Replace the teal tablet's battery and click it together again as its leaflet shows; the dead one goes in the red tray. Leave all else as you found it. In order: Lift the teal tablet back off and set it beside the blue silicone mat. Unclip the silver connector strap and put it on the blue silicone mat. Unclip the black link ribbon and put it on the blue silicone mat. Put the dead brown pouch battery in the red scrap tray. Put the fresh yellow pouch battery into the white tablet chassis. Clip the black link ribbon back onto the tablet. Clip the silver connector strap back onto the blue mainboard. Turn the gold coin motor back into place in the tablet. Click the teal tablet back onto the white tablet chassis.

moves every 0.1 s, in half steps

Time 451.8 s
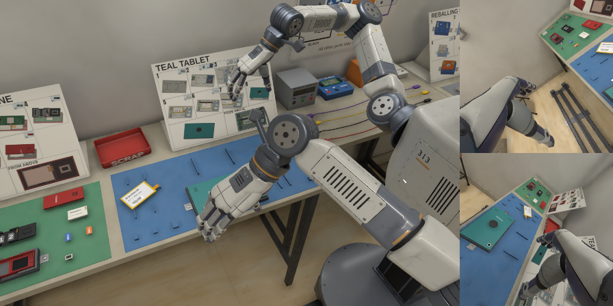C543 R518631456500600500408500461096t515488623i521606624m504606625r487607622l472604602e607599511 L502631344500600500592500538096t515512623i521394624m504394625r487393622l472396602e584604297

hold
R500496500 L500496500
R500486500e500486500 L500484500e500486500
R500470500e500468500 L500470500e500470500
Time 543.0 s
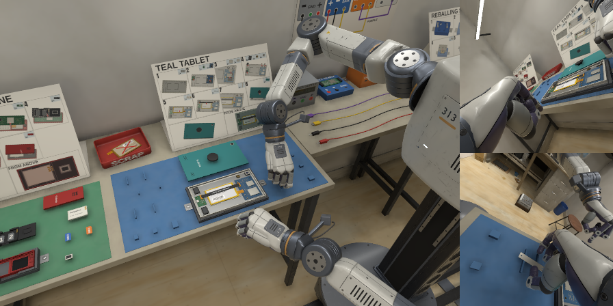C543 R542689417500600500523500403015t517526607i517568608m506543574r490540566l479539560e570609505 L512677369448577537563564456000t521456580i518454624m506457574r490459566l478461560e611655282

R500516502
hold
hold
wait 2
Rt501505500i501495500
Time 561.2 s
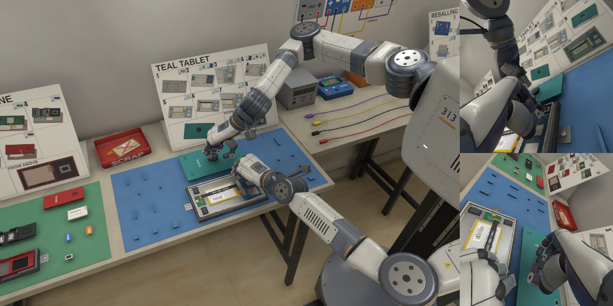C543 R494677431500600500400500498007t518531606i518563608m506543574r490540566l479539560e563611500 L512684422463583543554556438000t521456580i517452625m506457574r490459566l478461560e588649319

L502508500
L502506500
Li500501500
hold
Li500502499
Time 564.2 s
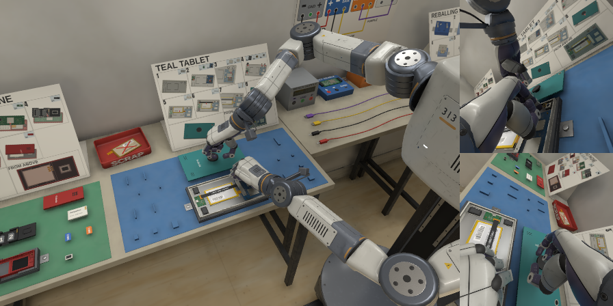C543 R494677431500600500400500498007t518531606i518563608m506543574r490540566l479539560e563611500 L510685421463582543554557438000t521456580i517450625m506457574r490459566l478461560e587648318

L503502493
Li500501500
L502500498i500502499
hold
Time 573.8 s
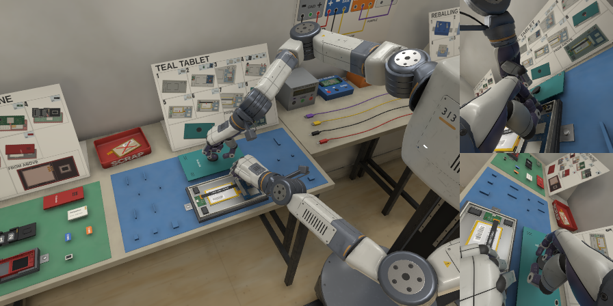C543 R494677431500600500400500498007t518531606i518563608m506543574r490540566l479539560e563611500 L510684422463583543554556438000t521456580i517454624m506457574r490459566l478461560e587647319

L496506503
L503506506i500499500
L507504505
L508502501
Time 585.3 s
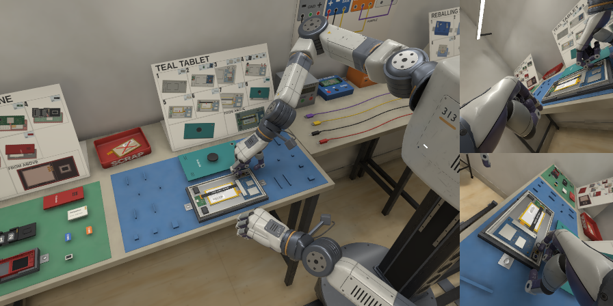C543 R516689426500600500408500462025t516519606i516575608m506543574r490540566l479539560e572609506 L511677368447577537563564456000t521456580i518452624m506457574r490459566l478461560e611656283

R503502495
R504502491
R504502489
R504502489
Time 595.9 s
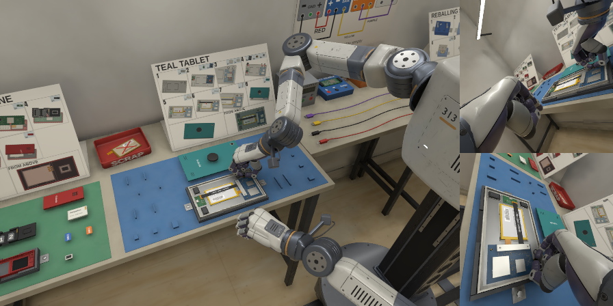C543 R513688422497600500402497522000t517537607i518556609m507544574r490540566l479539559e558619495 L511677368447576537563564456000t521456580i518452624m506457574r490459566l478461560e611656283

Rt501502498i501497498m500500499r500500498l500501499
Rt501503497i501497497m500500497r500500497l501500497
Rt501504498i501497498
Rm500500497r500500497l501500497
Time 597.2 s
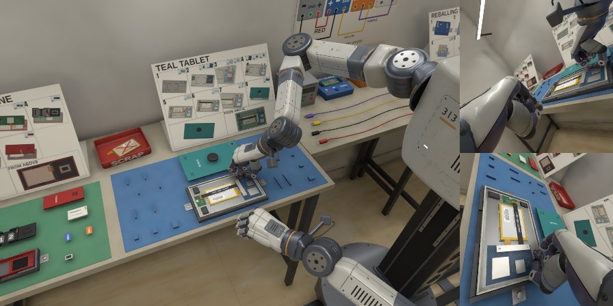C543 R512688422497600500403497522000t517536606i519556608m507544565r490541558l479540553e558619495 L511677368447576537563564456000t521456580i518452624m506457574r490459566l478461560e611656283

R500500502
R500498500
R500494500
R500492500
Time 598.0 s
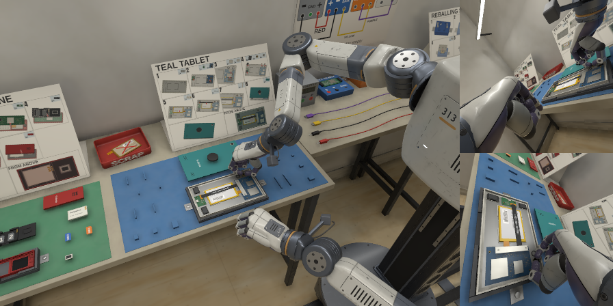C543 R512687422498600500403498523000t518536606i519556608m507545565r490542558l478541553e558618495 L511677369447577537563564456000t521456580i518452624m506457574r490459566l478461560e611656283

hold
R500500500500498500500
R498500500500492500500
R496500501500486500500
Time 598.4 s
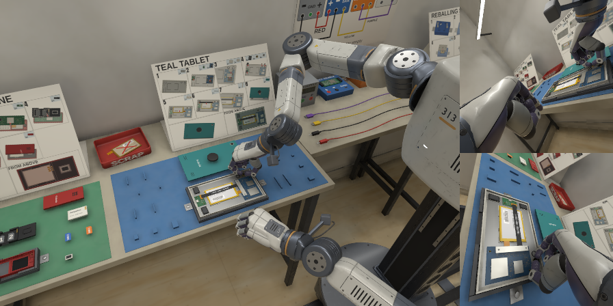C543 R512687422498600500402498520000t518536606i519556608m507544567r490541560l478540554e559618495 L511677368447577537563564456000t521456580i518452624m506457574r490459566l478461560e611656283

R492500501500474500500
R490500500500464500500
R490500500500458500500
R488500500500452500500
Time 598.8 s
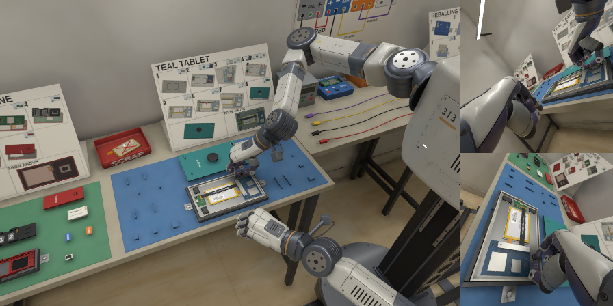C543 R510687422498600500400498496000t518536606i519556608m507544567r490541560l478540554e562615499 L511677369447577537563564456000t521456580i518452624m506457574r490459566l478461560e611656283

R488500500500452500500r500500501
R488500502498456500500t500503498i501497498
R490500500498464500500t500504498r500500499l501500500
R492502501498470500500i501496498m500500499
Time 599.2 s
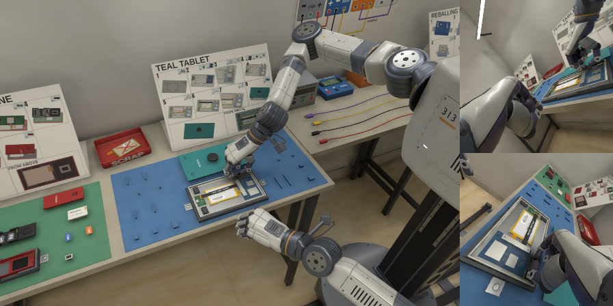C543 R508687422498600499407498464000t518536606i519556608m507544567r490541560l478540554e566612502 L511677369447577537563564456000t521456580i518452624m506457574r490459566l478461560e611656283

R498504500500478500500r500501498l501501499
R500504500500486500500t500503499i500497499
R500502500i500498499r500501500
Rm500500501r500500501l500499501
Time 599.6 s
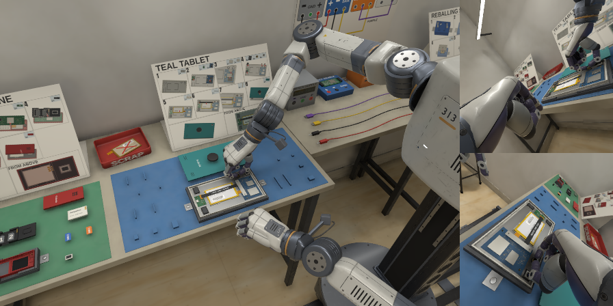C543 R507687422498600499412498453000t518536606i519556608m507544566r490542559l479541553e567611503 L511677369447577537563564456000t521456580i518452624m506457574r490459566l478461560e611656283

hold
Rr500499501
hold
R500502500
R500504500
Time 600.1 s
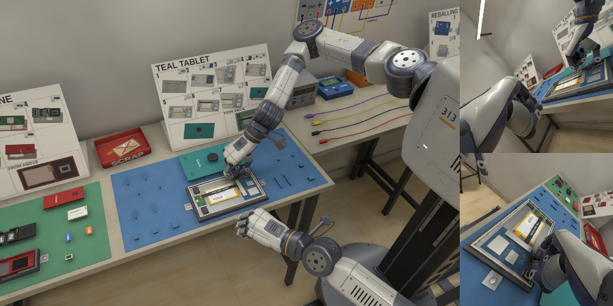C543 R507688422498600499412498453000t517536606i519556608m507544567r490541560l478540554e567611503 L511677369447577537563564456000t521456580i518452624m506457574r490459566l478461560e611656283

R500504498
R500504500
R500504500
hold
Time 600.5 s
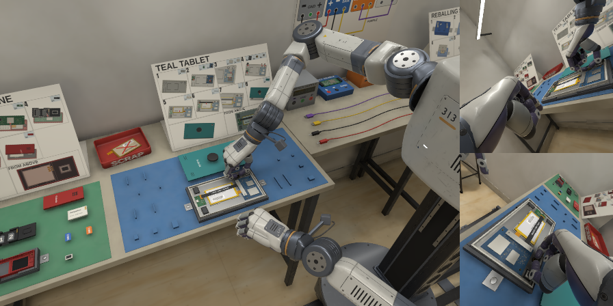C543 R507688422498600499412498453000t517536606i519556608m507544567r490541560l478540554e567612503 L511677369447577537563564456000t521456580i518452624m506457574r490459566l478461560e611656283

R500502500
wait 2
Rt500501499i500499499
Rt500499500i500499500
R500500500t500498500i500502500
Rt500495501i499505500
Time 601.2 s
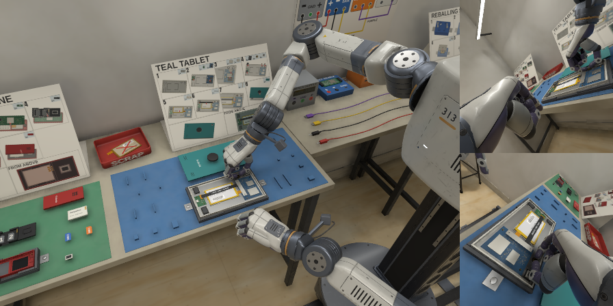C543 R507688422498600499412498453000t517536606i519556608m507544567r490541560l478540554e567612503 L511677369447577537563564456000t521456580i518452624m506457574r490459566l478461560e611656283

Rt500493501i499510500m500500502r500500502l500500501
Ri499507500m500500504l501499502
Rm500500505r500500503l501499504
Rt500497500m499500505l501499504
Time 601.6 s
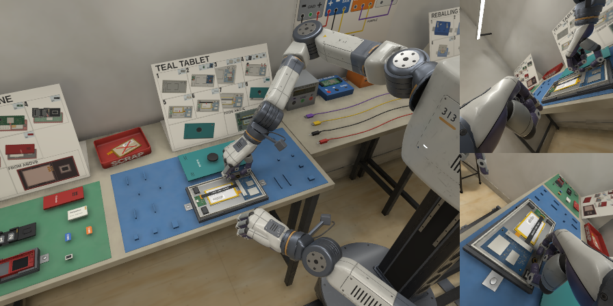C543 R507688422498600499412498453009t517531606i517565608m507544571r490541562l479539556e567612503 L511677368447577537563564456000t521456580i518452624m506457574r490459566l478461560e611656283

Rr500500502l500500503
Rr500500502
Rm500500501
R502500502t500498501
R502498502r500499501
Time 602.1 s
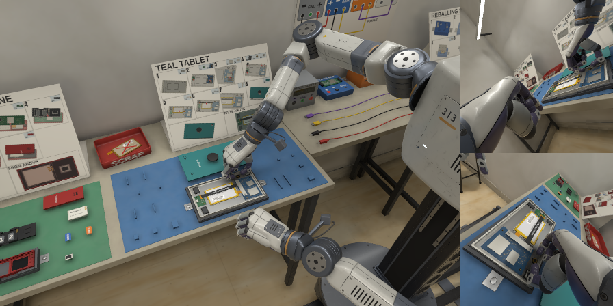C543 R507688422499600499412498453010t517530606i517565608m506543574r490541565l479539559e567612503 L511677368447577537563564456000t521456580i518452624m506457574r490459566l478461560e611656283

R502494500
R500484500
R500472500
R500474500t500501500
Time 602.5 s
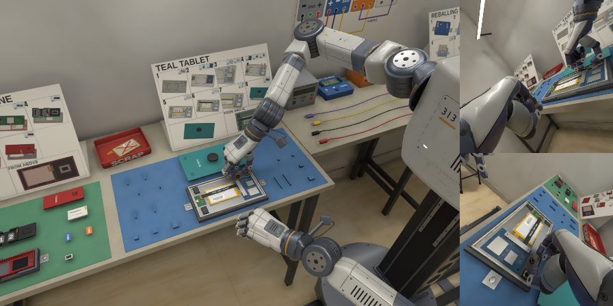C543 R508685422498600499412498453011t517528607i517565608m506543574r490540566l479539559e568611504 L511677369447577537563564456000t521456580i518452624m506457574r490459566l478461560e611656283

hold
R500498500
hold
hold
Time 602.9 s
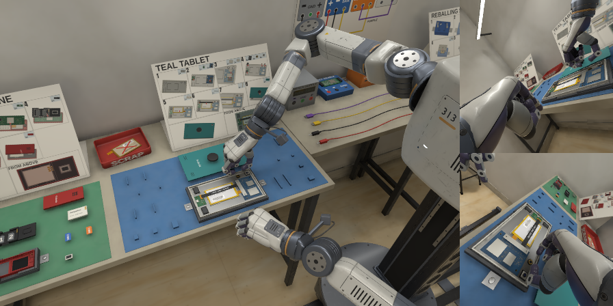C543 R508683422498600499412498453010t517529607i517565608m506543574r490540566l479539559e568610504 L511677369447577537563564456000t521456580i518452624m506457574r490459566l478461560e611656283

R500492500500496500500
R498484500500494500500
R493476505502492498500
R490474510502490498500
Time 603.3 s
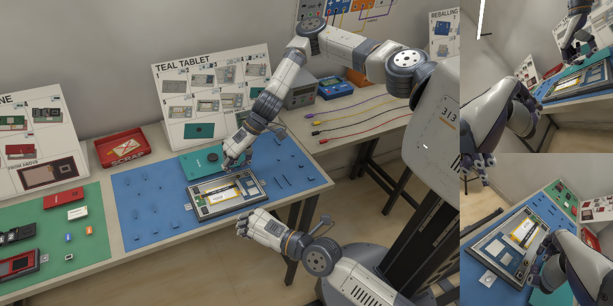C543 R507679423499600500414499449010t517529607i517565608m506543574r490540566l479539559e569609504 L511677369447577537563564456000t521456580i518452624m506457574r490459566l478461560e611656283

R488480510502492498500
R491488506500494498500
R496496503
R498500502
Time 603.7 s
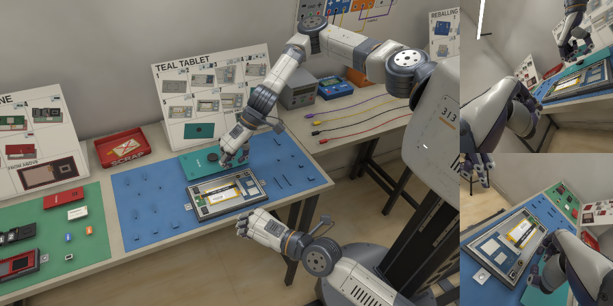C543 R505677424500600500416500445010t517529607i517565608m506543574r490540566l479539559e570608505 L511677369447577537563564456000t521456580i518452624m506457574r490459566l478461560e611656283

hold
R500500500
hold
Rt501498504i500504506m500500505
Rt501487514i498516515m499502521
Rt501473518i502530517m498523542
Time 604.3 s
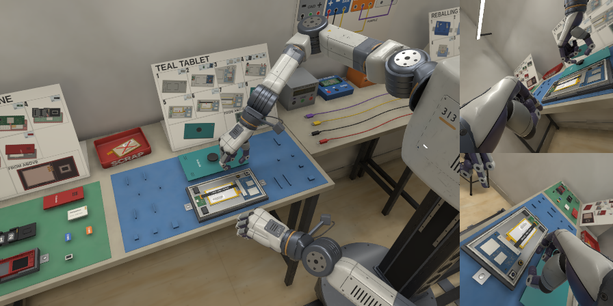C543 R505677424500600500416500446022t518522616i516575619m506543587r490540566l479539559e570608505 L511677369447577537563564456000t521456580i518452624m506457574r490459566l478461560e611656283

Rt499466513i505533510m500555545
Rt498471503i504524501m499554530
Rt497484498i505511498m502542509
Rt498493498m501519500
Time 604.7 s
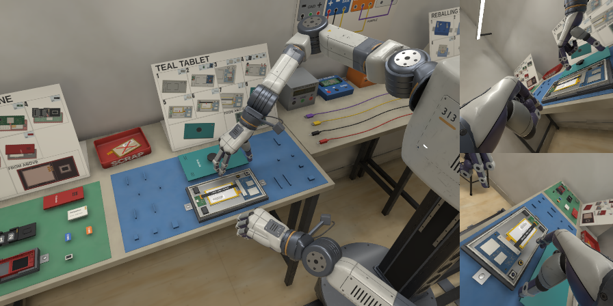C543 R505677424500600500416500446096t516490623i522602625m505601625r490540566l479539559e570608505 L511677369447577537563564456000t521456580i518452624m506457574r490459566l478461560e611656283

Ri503503499
hold
hold
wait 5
R493500507502492500500t500516501i500490500m500489500
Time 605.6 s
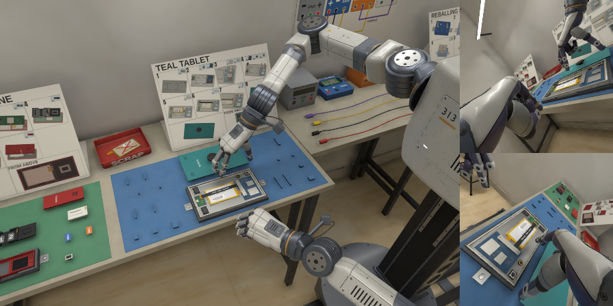C543 R505677424500600500416500446096t515488623i524603625m506606625r490540566l479539559e570608505 L511677369447577537563564456000t521456580i518452624m506457574r490459566l478461560e611656283

R483500515502484500500t500517501i500489500m500488500
R469498528500470500500t500515501i500489500m500488500
R456498539500458500500t500513500i500490499m500488500
R449496544500454500500t500508500i500488500m500488500e489494496
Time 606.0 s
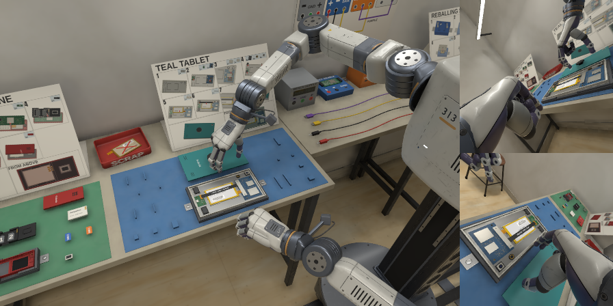C543 R499677430501600501429501429070t515506624i524590625m506592625r490540566l479539559e570608505 L511677369447577537563564456000t521456580i518452624m506457574r490459566l478461560e611656283

R449496544498452500500t500507500i500489500m500488500
R454496539498456500500t500504500i500495500m500495500
R463498531500464500500t500499500i501500500
R473496521500472502500t500506500i500497500m500498500
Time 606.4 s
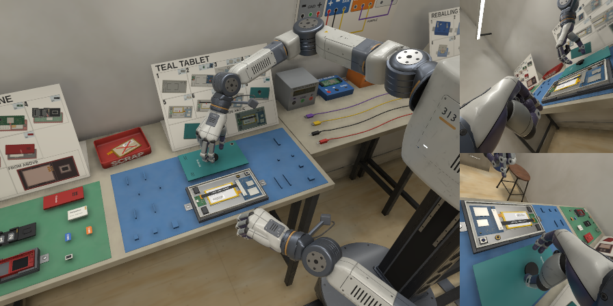C543 R489676438501600500455500411053t515513624i524581625m506582625r490540566l479539559e565609502 L511677369447577537563564456000t521456580i518452624m506457574r490459566l478461560e611656283

R483498515500482502500t500501500i500499500
R491500508500490500500t500508499i499495499m500496499
Rt500499500i500501500m501499500
Ri500501500
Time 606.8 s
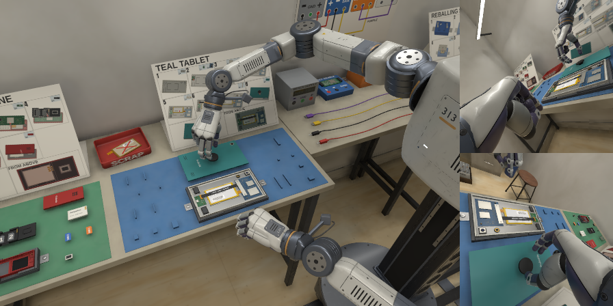C543 R486676440500600500463500407046t515517624i523578625m506579625r490540566l479539559e563610500 L511677369447577537563564456000t521456580i518452624m506457574r490459566l478461560e611656283

hold
hold
R502506502
R502516502
R502524502
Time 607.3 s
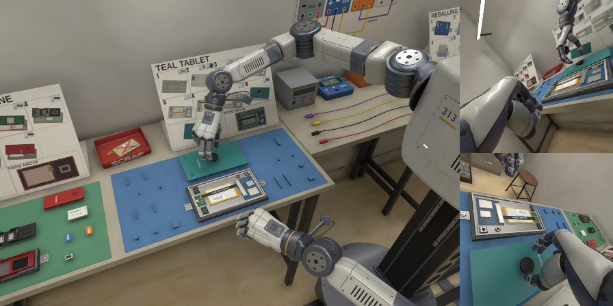C543 R487678440500600500463500407050t515515624i524579625m507580625r490540566l479539559e563610500 L511677369447577537563564456000t521456580i518452624m506457574r490459566l478461560e611656283

R502528502
R502528502
R500524500
R500516500
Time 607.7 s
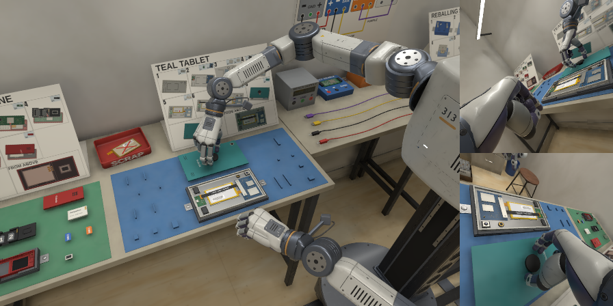C543 R487683441500600500463500407050t515515624i524579625m507580625r490540566l479539559e562611500 L511677369447577537563564456000t521456580i518452624m506457574r490459566l478461560e611656283

R500510500
R500506500
Rm499500500
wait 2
R500504502t500505500i500495500m500495500
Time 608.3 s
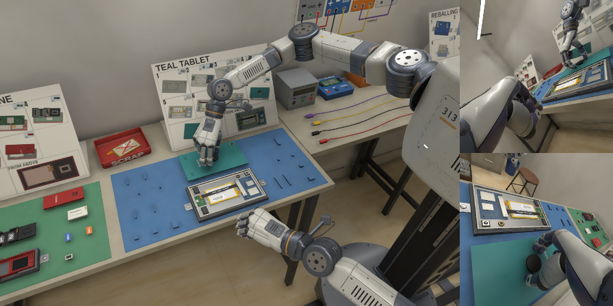C543 R487684440500600500463500407050t515514624i524579625m506579625r490540566l479539559e562612499 L512677368447576537563564456000t521456580i518452624m506457574r490459566l478461560e611656283

R500502502
hold
R500502500t500505500i500495500m500495500
Rm500496500
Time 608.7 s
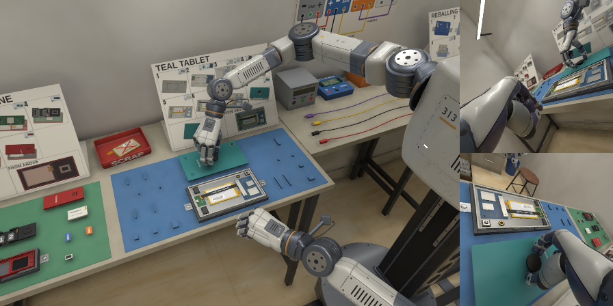C543 R487684441500600500463500407042t515517624i524574625m506574625r490540566l479539559e562612499 L511677369447577537563564456000t521456580i518452624m506457574r490459566l478461560e611656283

Rt500505500i500496500m500496500
Rt500505500i500496500m500496500
Rt500505500i500496500m500496500
Rt500506500i500496500m500501500
Rt500506500i500501500m500501500
Rt500507499i500498500m500497499
Rt501517496i499492498m500491498r500500498l500500498
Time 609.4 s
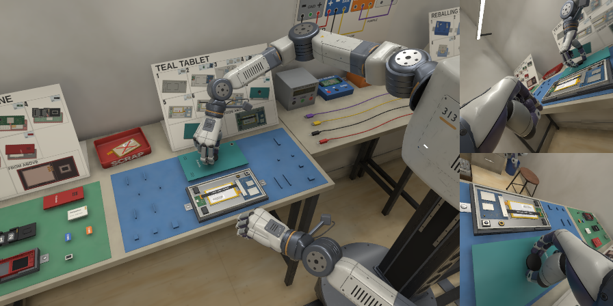C543 R487684441500600500463500407034t515521625i524570626m506571625r490540566l479539559e562612499 L511677369447576537563564456000t521456580i518452624m506457574r490459566l478461560e611656283

Rt502526492i498486496m500486495r500500497l501500497
Rt502529491i498485496m499485495
Rt502529491i498484496m499485495r500500497l501501497
R500500500r500500497
R500496500l500500498
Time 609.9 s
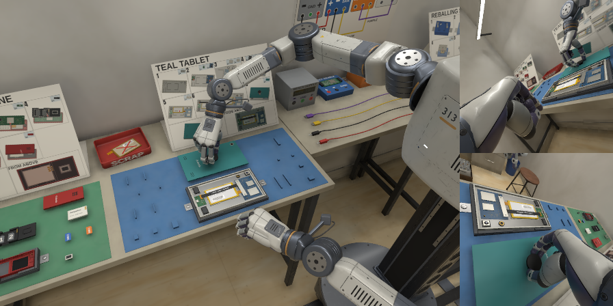C543 R487684440500600500463500407030t515523625i524567625m505568625r490540561l479540555e562612499 L511677368447577537563564456000t521456580i518452624m506457574r490459566l478461560e611656283

R500488500t503529490r500500497l500500498
R500480498
R502478491i498486495r500501497l500501498
R507478480
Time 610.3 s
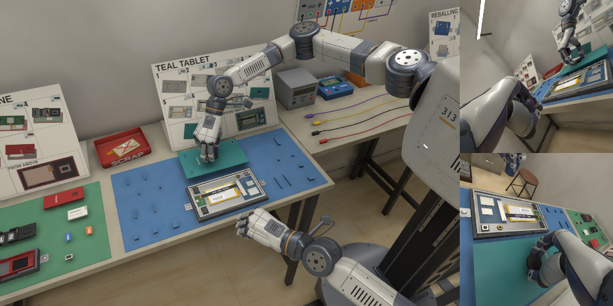C543 R487681440500600500463500407030t515523624i524567626m505568625r490540559l479540553e563611500 L511677369447577537563564456000t521456580i518452624m506457574r490459566l478461560e611656283

R513478459
R521478437r499501499l500501499
R526486422
R526494418e481498485
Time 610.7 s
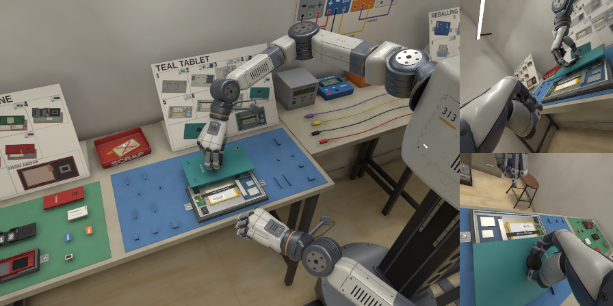C543 R492677425500600500463500407030t515523624i524567625m505568625r490542557l478541552e561611499 L511677368447577537563564456000t521456580i518452624m506457574r490459566l478461560e611656283

R524498422r500501499l500501499e478500482
R522502431e481502483
R520506441
R517508450
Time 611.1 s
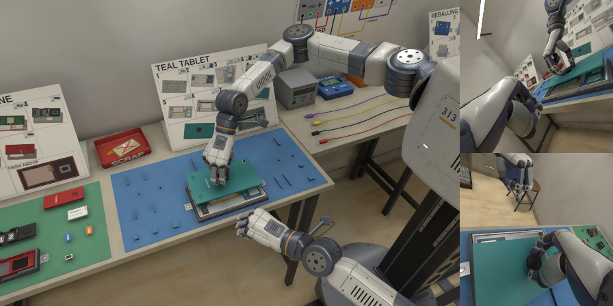C543 R497677411500600500463500407030t515523624i524567625m505568625r490542556l478542551e557611495 L511677369447577537563564456000t521456580i518452624m506457574r490459566l478461560e611656283

R513510461 L500500500
R511512472
R507510480
R504508487
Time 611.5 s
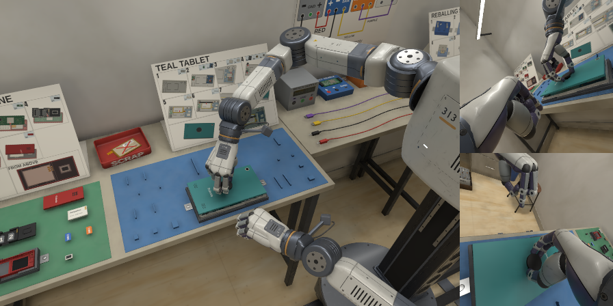C543 R499679405500600500463500407030t515523624i524568625m505568625r490542556l478542551e554612492 L511677369447577537563564456000t521456580i518452624m506457574r490459566l478461560e611656283

hold
hold
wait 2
R502502500505496503500
R504506497509494506500
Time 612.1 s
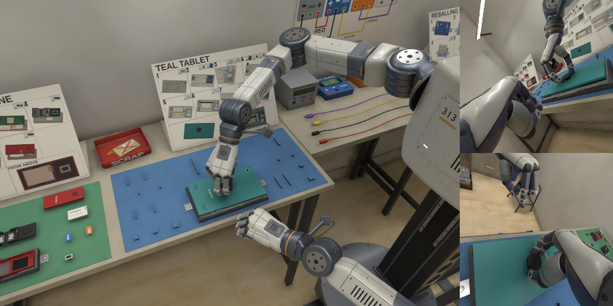C543 R499680405499600501464501407030t515523624i524567625m505568625r490542556l478542551e554613492 L511677369447577537563564456000t521456580i518452624m506457574r490459566l478461560e611656283

R503508495507496505500
R502506498
R498504502
R495504507 L500500500
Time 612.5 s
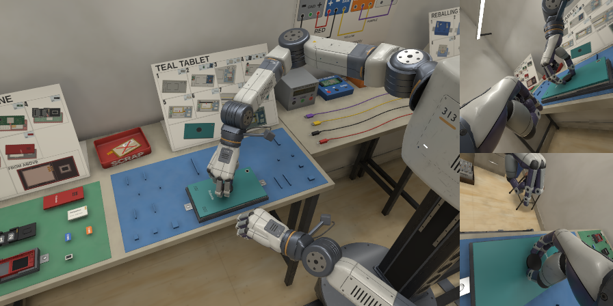C543 R499681405497600504466503406030t515523624i524568625m505568625r490542556l478542551e553613491 L511677369447577537563564456000t521456580i518452624m506457574r490459566l478461560e611656283

R495502505
R494504503498500498500
R496506503495500497500
R496508503495502497500
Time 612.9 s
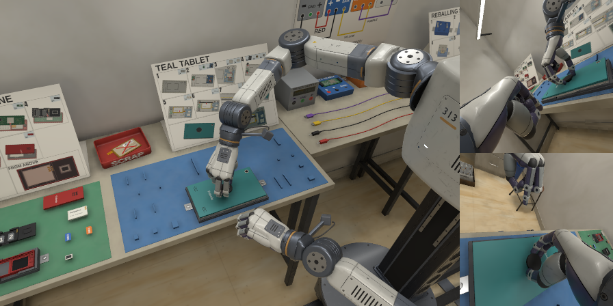C543 R499682405498600502466501406030t516524624i524568625m505569625r490542556l478542551e553613491 L512677368447576537563564456000t521456580i518452624m506457574r490459566l478461560e611656283

R498516502497502496500
R500524502500500498500
R500534502
R500540502
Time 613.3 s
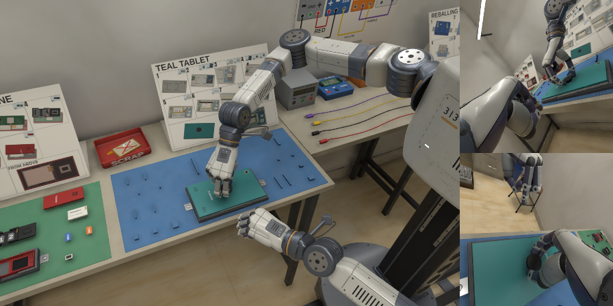C543 R499682405499600500465500406030t516523624i524567625m505568625r490542556l478542551e553614491 L512677368447576537563565456000t521456580i518452624m506457574r490459566l478461560e611656283

R501540504
R501538504
R501528504
R501516504
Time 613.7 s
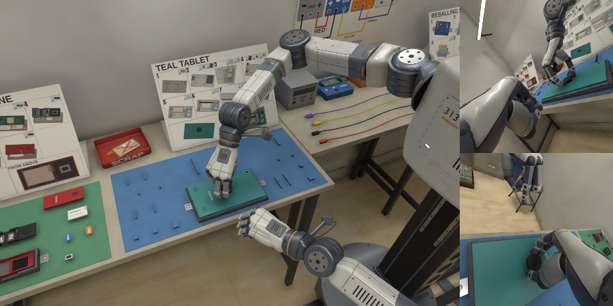C543 R499682405499600501465500406030t515522624i524567625m505567625r490542556l478542551e553614490 L512677368447576537563565456000t521456580i518452624m506457574r490459566l478461560e611656283

R501508504
R501502504
hold
hold
Rt501515497i499493499m500493498
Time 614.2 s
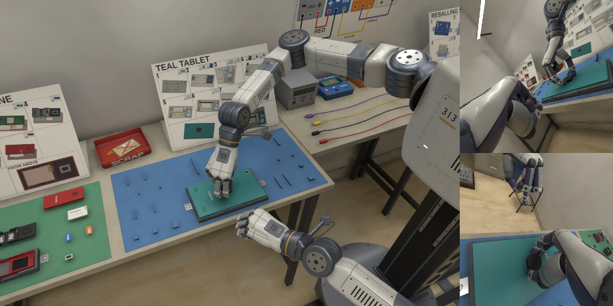C543 R499682405499600501465500406030t516523624i524567625m505568625r490542556l478542551e553614491 L511677368447576537563564456000t521456580i518452624m506457574r490459566l478461560e611656283

Rt500499500i500499500m500499500
R500502502t500498500i500502500m500502500
Rt500496500i500504500m500504500
Rt500491500i500510500m500511500r500499502l500499501
Rt500490500i499514500m501514500r500497503l501498505
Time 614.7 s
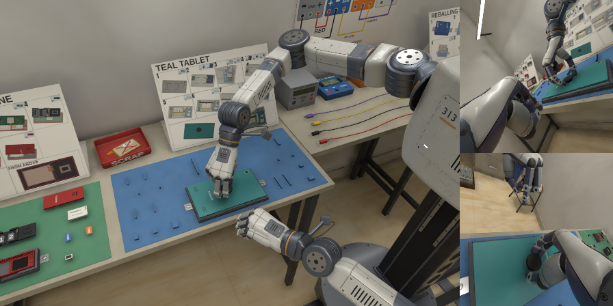C543 R499682405499600501465500406039t516518624i524571625m505572625r490542556l478542551e553614491 L511677368447577537563564456000t521456580i518452624m506457574r490459566l478461560e611656283

Rt500493500i499515500m501514500r500499506l500499503
Rt499498500i499512499m501510499r500499504l501498505
Rr500500503l500500503
Ri500504500r500500502
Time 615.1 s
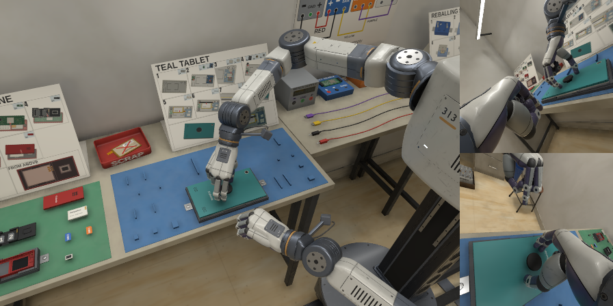C543 R499682405500600501465500406060t515512624i523587624m506586624r490540562l478540556e554614491 L511677368447577537563564456000t521456580i518452624m506457574r490459566l478461560e611656283

Ri500496501m500499501r500500504l501499503
Rt500508500i500494501m500497501l501499502
R498500500t501518498i500488500m500492500r500501500l501499500
Rt502527495i499485499m500487498r500500497l500500497
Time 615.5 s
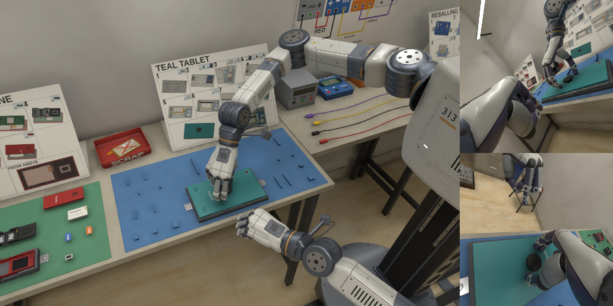C543 R499682405500600501465500406050t515518624i523583625m506584625r490540565l479539559e553614491 L511677368447577537563564456000t521456580i518452624m506457574r490459566l478461560e611656283

R500500502t500494500i500499500m500497500r500500501l500500501
R500498500t499487501m500502501r500500502
R499492496t499483502i501507501r500500502l500500502
R500484498t500492500i501503500r500500501l500500501
